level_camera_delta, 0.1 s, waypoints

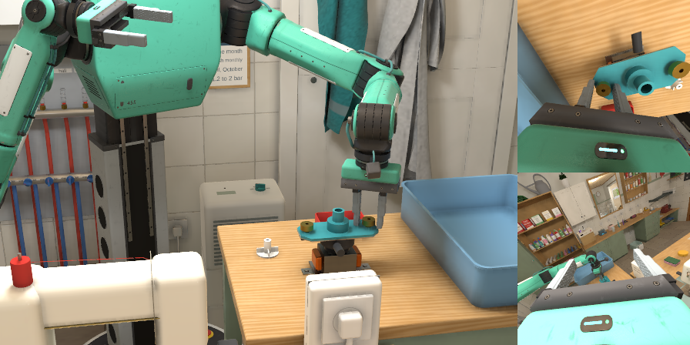R -186 229 1273, 96 7 -26, -27 17 -95, 110. L 221 625 1316, 0 100 -1, -95 0 30, 36. Base. Camera 733, 0 37 93, 100 0 0

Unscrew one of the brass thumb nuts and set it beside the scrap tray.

R500500499 L500500500500603500500 B500500500
